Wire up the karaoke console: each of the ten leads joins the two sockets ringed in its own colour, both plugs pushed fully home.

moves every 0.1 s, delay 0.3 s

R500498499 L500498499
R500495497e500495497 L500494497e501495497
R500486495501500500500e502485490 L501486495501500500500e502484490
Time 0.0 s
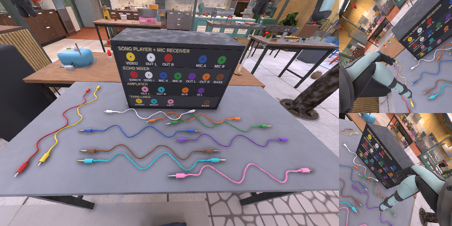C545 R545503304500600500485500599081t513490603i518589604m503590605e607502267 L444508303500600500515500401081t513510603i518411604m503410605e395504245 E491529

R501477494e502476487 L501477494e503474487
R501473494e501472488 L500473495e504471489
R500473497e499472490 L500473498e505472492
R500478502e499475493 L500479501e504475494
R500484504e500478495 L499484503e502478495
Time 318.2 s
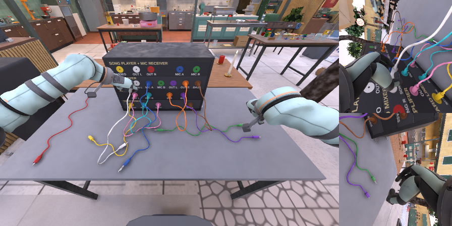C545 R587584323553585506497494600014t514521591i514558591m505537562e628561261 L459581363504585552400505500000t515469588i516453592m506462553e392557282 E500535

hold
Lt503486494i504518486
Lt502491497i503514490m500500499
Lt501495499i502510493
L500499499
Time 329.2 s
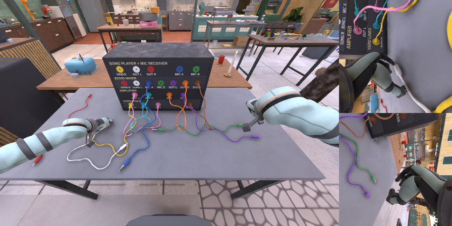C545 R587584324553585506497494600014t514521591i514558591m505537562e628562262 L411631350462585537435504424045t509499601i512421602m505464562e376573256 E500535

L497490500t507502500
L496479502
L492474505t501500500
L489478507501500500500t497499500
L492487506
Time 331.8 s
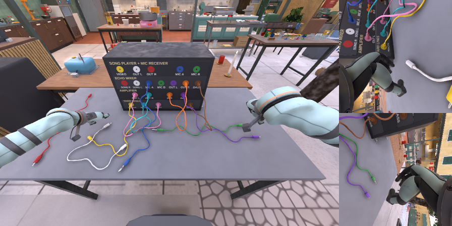C545 R587584323553585506497494600014t514521591i514558591m505537562e628561261 L408621352473585546418505443026t513487591i513435592m505464562e375574252 E500535

L503498498500519500500
L503499497500519500500t500498500i500502500
L502499498500519500500t501497500
L502499498500519500500t500496499i500505498
L503499498500519500500t500499500i500501500
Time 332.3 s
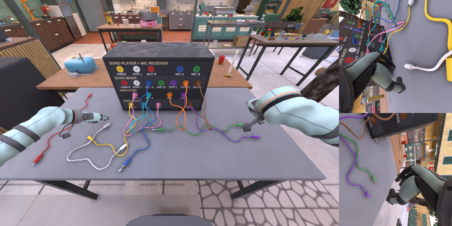C545 R587584323553585506497494600014t514521591i514558591m505537562e628561261 L410621352491585552403505475017t514482590i514442591m505464562e377577254 E500535

L502498498500519500500t500497499i501504499
L502498498500519500500t500500501i500498501
L502499498500519500500
L502499498500518501500
L503499499500518501500
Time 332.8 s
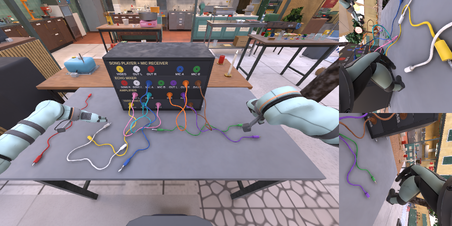C545 R587584323553585506497494600014t514521591i514558591m505537562e628561261 L412622351511585552401505512012t514478590i515445591m505464562e381580260 E500535

L502499499500519500500
L502498498500519500500
L503498498500516501500
L502498499500512501500
hold
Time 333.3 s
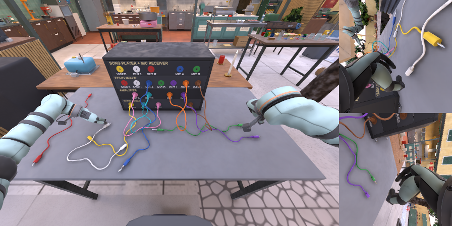C545 R587584323553585506497494600014t514521591i514558591m505537562e628561261 L413622351529584545412506546013t514479591i515443591m505464562e389580271 E500535

L501499498e506503505
hold
L500499498500500500500
hold
hold
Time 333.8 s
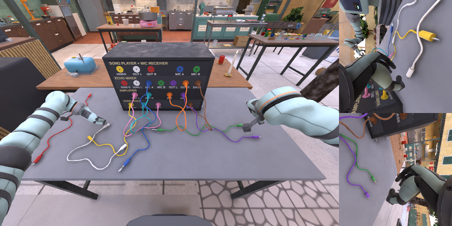C545 R587584323553585506497494600014t514521591i514558591m505537562e628561261 L414622350535584541419505559013t514479591i515443591m505464562e394579277 E500535

L501510500500502500500
L501521500500504500500
L501522499500503501500
L501518498500502501500
L500510498
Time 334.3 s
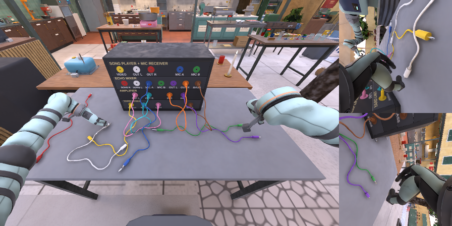C545 R587584323553585506497494600014t514521591i514558591m505537562e628561261 L414626351536584540420505560013t514479591i515443591m505464562e396580279 E500535

hold
hold
Lt501497500i500503500
Lt500495500i500505500
hold
Li500505500
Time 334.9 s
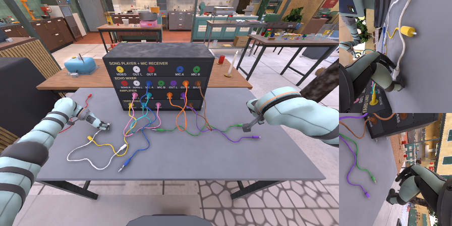C545 R587584323553585506497494600014t514521591i514558591m505537562e628561261 L414633351537585539422505563013t514479591i515443591m505464562e401581282 E500535

Li500505500
L501498498t501498500i501505500
Li501505500
Lt500500499i500502499
Lt500497497i500504497m500500498
